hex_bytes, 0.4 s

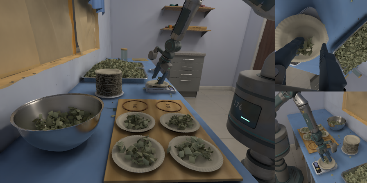R 126 256 1031, -34 87 37, -58 -50 64, 50. Base. Camera 342, 1 33 94, 100 -3 0

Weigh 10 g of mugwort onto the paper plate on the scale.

80688C8419697FF7FF601800800800
